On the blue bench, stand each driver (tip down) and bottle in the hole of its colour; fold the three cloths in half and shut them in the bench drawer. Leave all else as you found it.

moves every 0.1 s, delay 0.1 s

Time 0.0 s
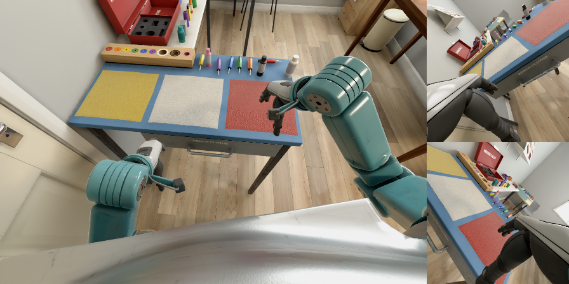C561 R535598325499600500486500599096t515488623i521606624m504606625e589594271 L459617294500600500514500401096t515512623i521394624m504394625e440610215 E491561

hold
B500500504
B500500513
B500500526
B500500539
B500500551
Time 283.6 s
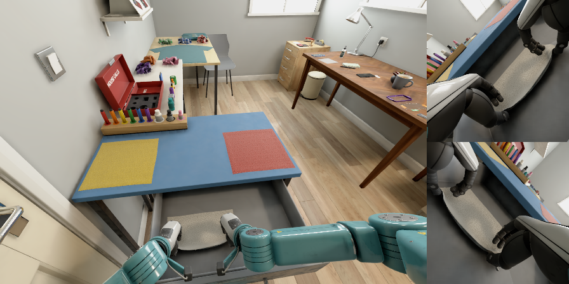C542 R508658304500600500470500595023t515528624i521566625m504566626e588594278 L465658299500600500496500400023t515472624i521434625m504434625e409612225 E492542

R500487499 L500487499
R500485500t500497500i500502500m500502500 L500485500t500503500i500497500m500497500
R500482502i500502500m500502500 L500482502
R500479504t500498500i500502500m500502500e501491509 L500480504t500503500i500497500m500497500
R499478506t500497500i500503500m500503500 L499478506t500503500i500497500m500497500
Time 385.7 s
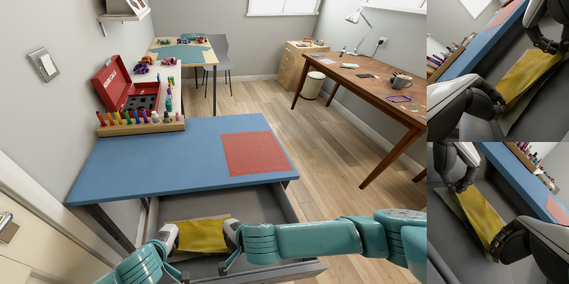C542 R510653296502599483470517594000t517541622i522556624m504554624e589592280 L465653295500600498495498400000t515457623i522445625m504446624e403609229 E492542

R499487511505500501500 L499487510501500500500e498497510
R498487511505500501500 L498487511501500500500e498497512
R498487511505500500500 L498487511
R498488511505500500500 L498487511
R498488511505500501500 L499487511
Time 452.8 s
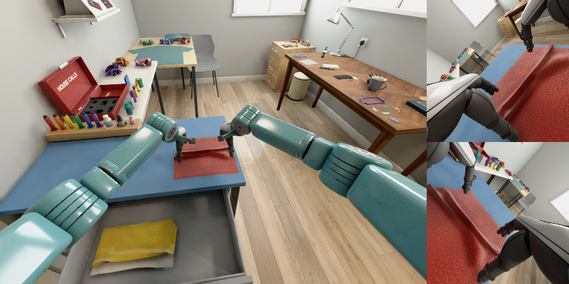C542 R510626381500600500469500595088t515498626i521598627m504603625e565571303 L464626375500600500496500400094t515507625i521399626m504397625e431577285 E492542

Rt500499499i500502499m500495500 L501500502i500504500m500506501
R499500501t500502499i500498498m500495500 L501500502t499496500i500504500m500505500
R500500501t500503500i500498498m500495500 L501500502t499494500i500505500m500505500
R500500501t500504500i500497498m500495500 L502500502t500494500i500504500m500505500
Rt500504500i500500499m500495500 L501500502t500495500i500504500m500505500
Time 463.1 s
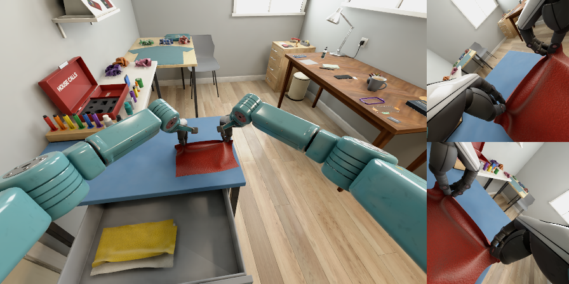C542 R509616382500600500470500595000t517542622i522556625m505555624e566567305 L466616376500600500496500400000t517456622i522444625m504447623e426563290 E492542

R501482494 L501482493
R500482493 L500482492
R501482491e509491501 L500482490
R501482489e510491501 L500482489
R501481488 L501481488
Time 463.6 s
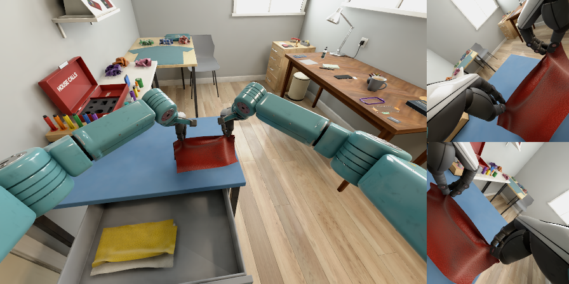C542 R510606377500600500469500595000t517542622i522556625m505555624e572563305 L466606372500600500496500400000t517456622i522444625m504447623e419560289 E492542

R500482488 L501481488
R500482487 L500482487e488491499
R499485486 L499485486
R498488484 L498489483
R497492482 L497491481
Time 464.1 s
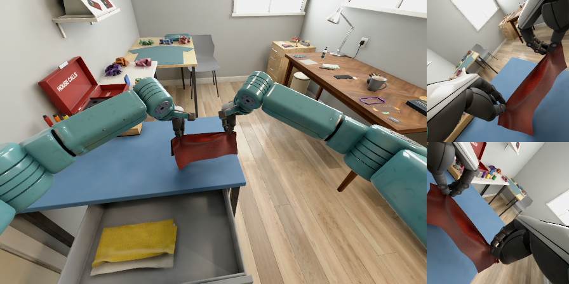C542 R509598371500600500469500595000t517542622i522556625m505555624e575561305 L466598365500600500496500400000t517456622i522444625m504447623e414557289 E492542

R496494480 L495493480
R495495479 L495495480
R496496483 L496496483
R497497488 L498497488
R499499494 L499499494
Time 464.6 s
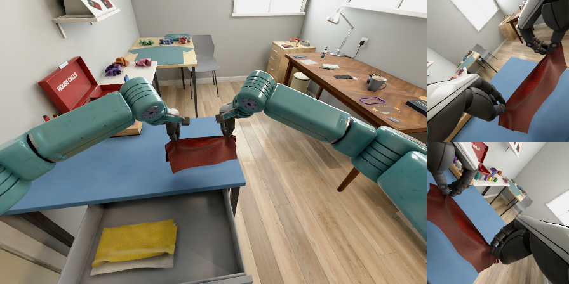C542 R508594361500600500469500595000t517542622i522556625m505555624e578561304 L464594356500600501496501400000t517456622i522444625m504447623e406558286 E492542

R500500498
hold
hold
hold
hold
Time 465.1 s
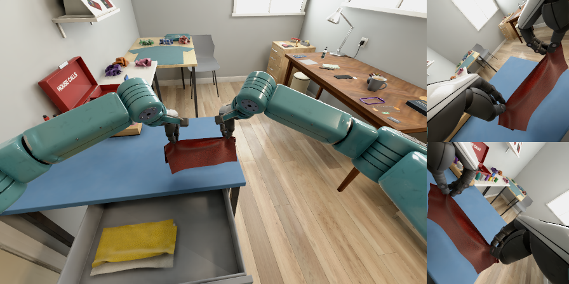C542 R507594360500600500469500595000t517542622i522556625m505555624e579561303 L464594354500600500496500400000t517456622i522444625m504447623e405558285 E492542

R499500500
hold
hold
hold
hold
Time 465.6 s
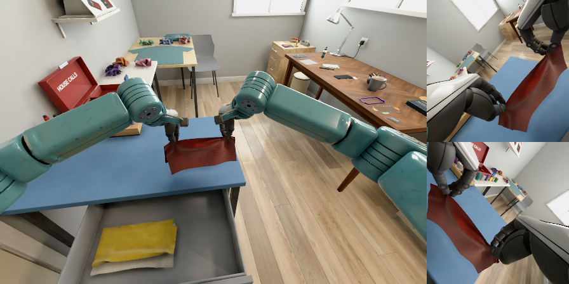C542 R507594360500600500469500595000t517542622i522556625m505555624e578561303 L464594354500600500496500400000t517456622i522444625m504447623e405558285 E492542

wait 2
R498500495 L497500495
R495500489 L495500489
R491500483 L491500483
R489501480 L489500480
R489502478e498500501 L488500478e481499489
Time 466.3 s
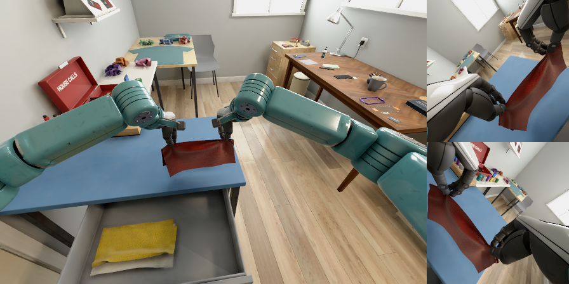C542 R505594356500600500469500595000t517542622i522556625m505555624e578562303 L462594350500600500496500400000t517456622i522444625m504447623e401558283 E492542

R489501477 L488500477
R489501477 L488500477
R488501477 L489500478
R488502478 L489501478
R490504478 L490502478
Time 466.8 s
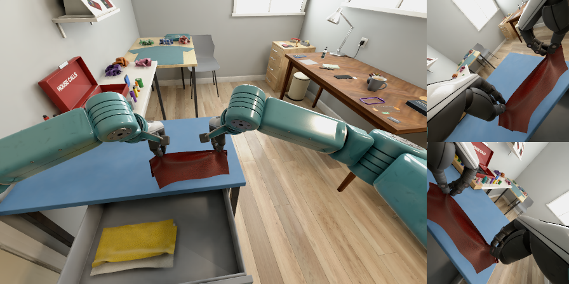C542 R499594344500600500469500595000t517542622i522556625m505555624e576563304 L456594338500600501496501400000t517456622i522444625m504447623e392559277 E492542

R493508480 L493505480
R496512483 L496509483
R499517486 L499515487
R500521490 L501518490
R501524494 L501520493
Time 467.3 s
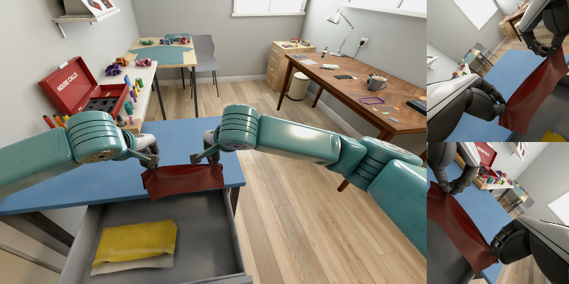C542 R496601333500600500469500595000t517542622i522556625m505555624e575569302 L453599328500600500495500400000t517456622i522444625m504447623e386563271 E492542

R501525497 L500521497
R500526499 L500523499
R500526500e502509495 L500523500e500507497
R500526500e502508495 L500523500
R501525500 L500522500
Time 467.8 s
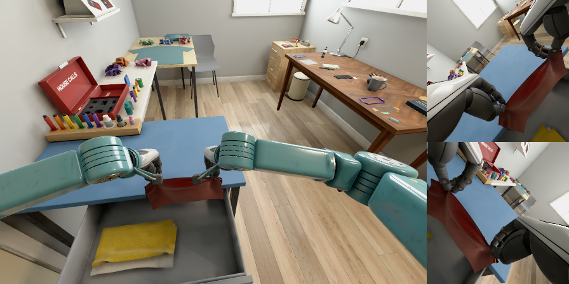C542 R496613332500600500469500595000t517542622i522556625m505555624e576574300 L453609326500600500495500400000t517456622i522444625m504447623e386567269 E492542

R500525500 L500522500
R500524500 L500522500
R500522498 L500520499
R501519498 L501516497
R500515496 L501513496
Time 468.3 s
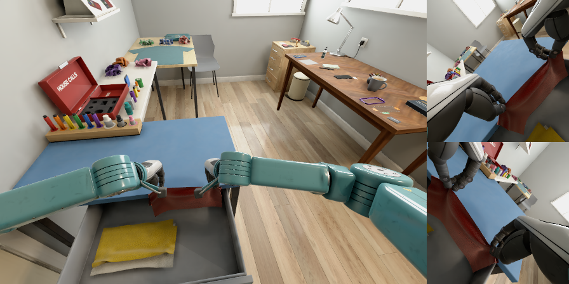C542 R496626332500600500469500595000t517542622i522556625m505555624e576579296 L453620326500600500495500400000t517456622i522444625m504447623e387572267 E492542

R501511495 L501511495
R501509493 L501508493
R501508492 L501506492
R501507490 L501506491
R502506490 L501506490
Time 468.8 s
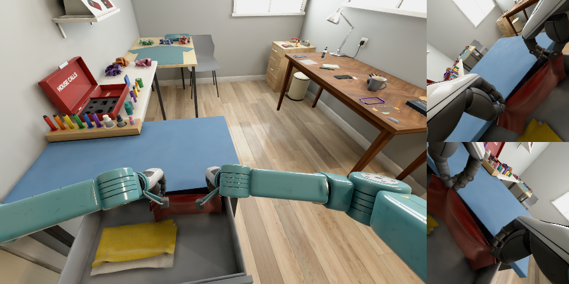C542 R496632329500600500469500595000t517542622i522556625m505555624e577582294 L453626323500600500496500400000t517456622i522444625m504447623e386575265 E492542

R502506491 L501506490
R501506492 L501507491
R501506493e501501499 L501508493
R501506495 L500510495
R501506497 L500511497
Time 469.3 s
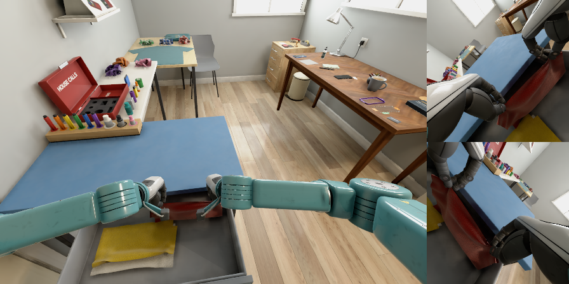C542 R497635324500600500469500595000t517542622i522556625m505555624e578584292 L454629319500600500495500400000t517456622i522444625m504447623e386577263 E492542

R500506497 L500511497
R500506497 L501510497e501502499
R500506496 L501510496e501502499
R501506494 L501509495e500503498
R501505492 L501507493
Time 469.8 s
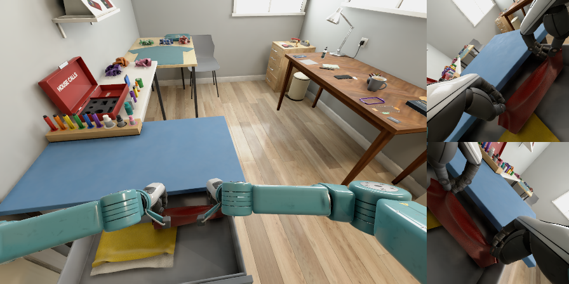C542 R497638322500600500469500595000t517542622i522556625m505555624e578586291 L454635317500600500496500400000t517456622i522444625m504447623e386579261 E492542

R501504491 L501505491
R502504490 L501505489
R502505489 L502505489
R502506489 L502506489
R501507490 L501507489
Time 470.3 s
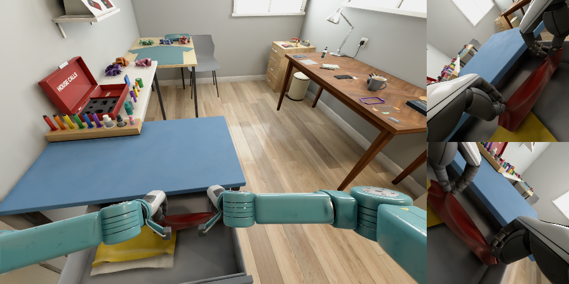C542 R498640318500600500469500595000t517542622i522556625m505555624e579588289 L455638312500600500495500400000t517456622i522444625m504447623e386581259 E492542

R501508490 L501508489
R501509489 L502508490
R502509489 L502509490
R502509490 L502509490
R502510490 L501509490
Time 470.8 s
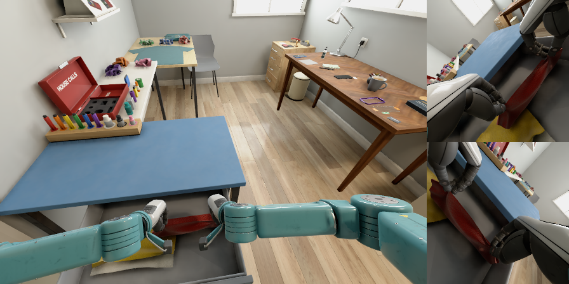C542 R498645312500600500469500595000t517542622i522556625m505555624e580590286 L456642307500600500496500400000t517456622i522444625m504447623e386584256 E492542

R501511491e501503497 L501509491
R501511491 L501510491
R501511492 L501510491
R501511491 L501509492
R501510492 L501509492
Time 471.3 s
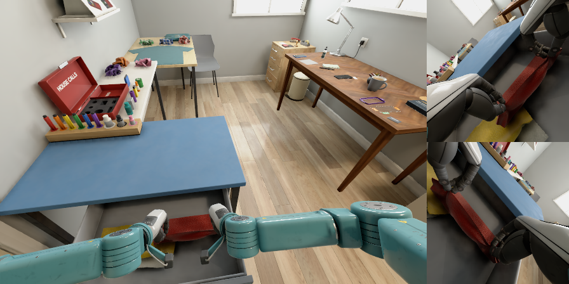C542 R499650307500600500469500595000t517542622i522556625m505555624e580593284 L456647302500600500496500400000t517456622i522444625m504447623e386586253 E492542

R501510493 L501509493e501502498
R501510494 L501509494
R501509495 L501508495
R501509495 L501508494
R501508494 L501507495
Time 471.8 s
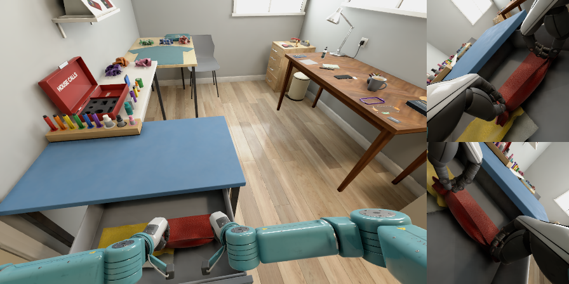C542 R500655304500600500469500595000t517542622i522556625m505555624e580595281 L457652298500600500496500400000t517456622i522444625m504447623e387588252 E492542

R500505496 L501504497
hold
hold
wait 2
R500502499 L500502499
R501503498 L500503498
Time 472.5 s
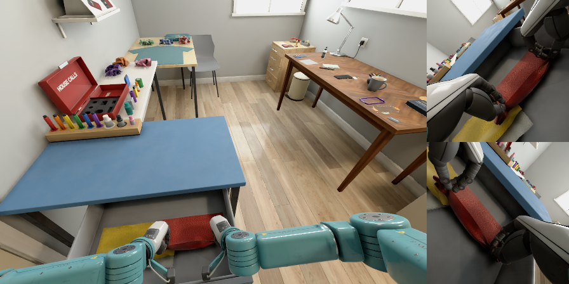C542 R500658302500600500469500595000t517542622i522556625m505555624e580596280 L457654297500600500495500400000t517456622i522444625m504447623e387589251 E492542

R501503498 L500503498
hold
hold
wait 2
R500501499 L500501499
R500502498 L500502497
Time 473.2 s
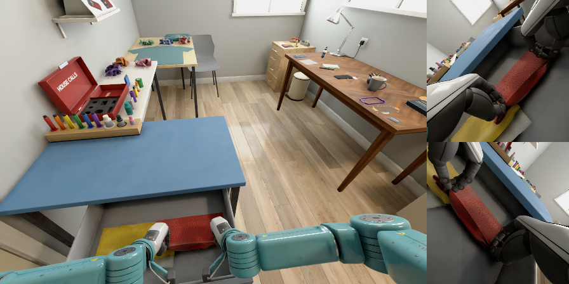C542 R500659302500600500469500595000t517542622i522556625m505555624e580597279 L457655296500600500495500400000t517456622i522444625m504447623e387590250 E492542

Rt500507497i499493497m500500499 Lt500493497i498508497m501499500
Rt499496501i499502500m500505501 L500501499t499505501i499499499m500493502
R500500500t498488502i499507501m500509502 Lt499513502i499493500m500489502
Rt498487502i499509501m500509502 Lt499515502i500491500m500490502
Ri500506501
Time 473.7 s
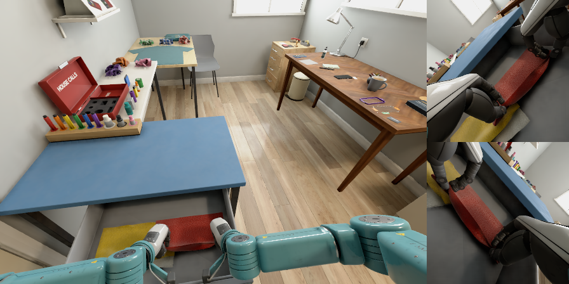C542 R500659301500600500469500595014t515533624i521562625m505562625e580597279 L457655295500600500496500400014t515466624i521439625m504437625e387590250 E492542

Rm500502500 Lt500505500i500497500m500498500
Lt500501500
Rt501500500
R500500498 L500500498
R501500496 L501500496
R501500494 L501500494
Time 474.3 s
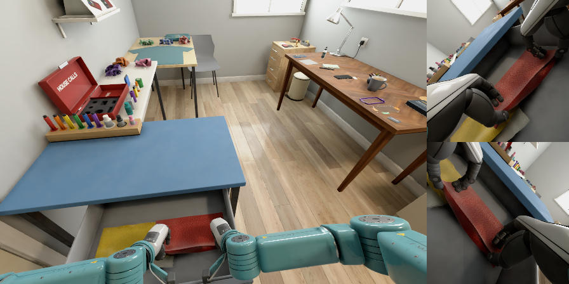C542 R500659301500600500469500595020t515529624i521564626m505564625e580597279 L457655295500600500496500400021t515471624i521435625m504435625e387590249 E492542

R501500493 L501500493
R501500493 L501500493
R501500493 L501500493
R501499493 L501499494
R501497494e501499501 L501497494
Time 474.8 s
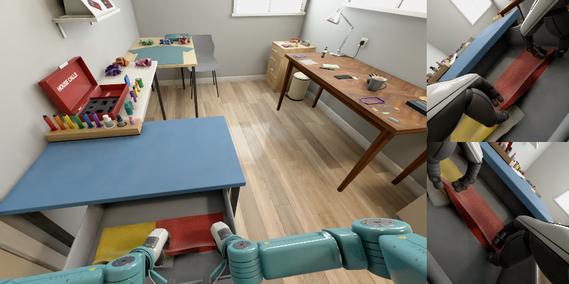C542 R501659298500600500469500595020t515529624i521564626m505564625e581598278 L458655292500600500495500400021t515471624i521435625m504435625e387591248 E492542

R500492496e501497503 L501493496
R500488498e501497503 L500489497
R500485499e501497504 L500484500
R500482501e501496506 L500482502
R499480505e501494507 L499480505
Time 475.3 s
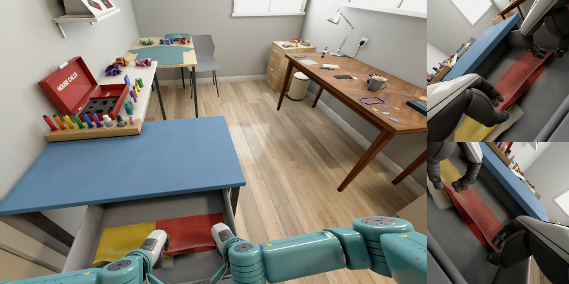C542 R501655296500600500469500595020t515529624i521564626m505564625e582597279 L458651290500600500495500400021t515471624i521435625m504435625e386590248 E492542

R499481506e500494507 L499481505
R499488504 L499487504
hold
hold
hold
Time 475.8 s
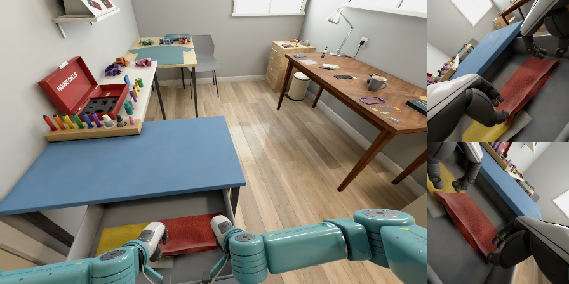C542 R501647297500600500469500595020t515529624i521564626m505564625e582595281 L458643291500600500495500400021t515471624i521435625m504435625e385587250 E492542

R500497501t500499500i500501500 L498495502
R501493502t500498500i500502500m500502500 L495488505t500499500i500501500m500501500e495491504
R501488503 L491480508t500496499e492486505
R501485504t500498500i500502500m500502500 L489476509t500499500e490484504
R500483504 L487476509501499500500t500497500e489484501
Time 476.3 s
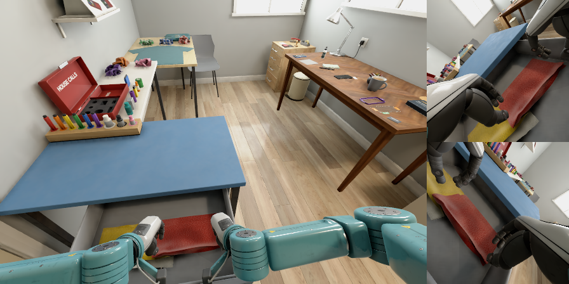C542 R501644298500600500469500595023t515528624i521566626m505566625e582594282 L455637294500600500496500400018t515469624i521436625m504436625e383584251 E492542

R500483504t500498500i500502500m500502500 L486480508504499500500t500495499i500503500m500501500
R500484504 L484486506509498500500t500499500i500500501m500500501
R501484505t500498500i500502500m500502500 L482492503514498501500t500497499i500503499m500502499
R502485505t500498500m500502500 L480496502516497501500t500503501i499500500m500501500
R503487504t500498500i500502500m500502500 L480498501517497501500t500502501i500501500
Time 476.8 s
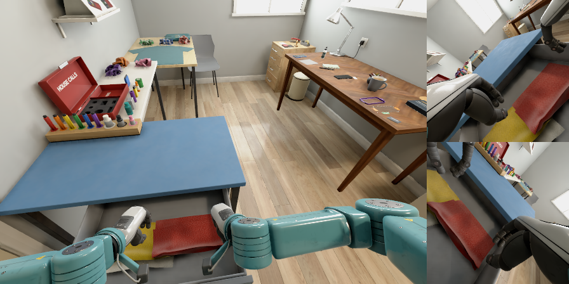C542 R501635301500600500469500595028t515525624i521569626m504568625e582591285 L447629298499599515498515401013t515466624i521439625m504437625e376579247 E492542

R504489505t500498500m500502500 L480499502517497501500i500499501
R505491506t500498500i500502500m500502500 L481500501517497501500
R506493506t500497500i500502500m500502500 L480500501517497501500m500501500
R507494506i500502500m500502500 L480499502518497501500t500499500i500501500
R507495505t500497500i500502500m500502500 L481499502518497501500e495498486
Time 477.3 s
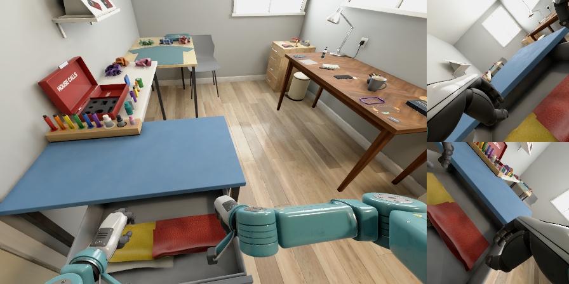C542 R504630303500600500469500595034t515522624i521571626m504572625e584588286 L436628300496590544503544410015t515468625i521438626m504438625e371578234 E492542

R507495505i500502499m500502500 L481499502517497501500m500501500
R507494506t500497500i500503499m500502500 L480499503517497501500
R507494506i500502500m500502500e507491503 L480500502517497501500i500501500m500501500
R506494506t500497500i500503500m500502500 L481500502517497501500
R506495506m500502500 L481500502517497501500
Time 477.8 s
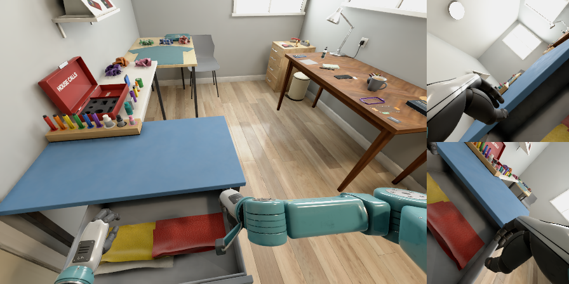C542 R508626307500600500469500595041t515518624i521575625m504575625e589584287 L424627302492569572507572431013t515467625i521439626m504439625e370577227 E492542

R505496505m500502500 L485500502514498501500
R504497503 L489500502510498501500
R503498502
hold
R500500500 L499500500500500500500
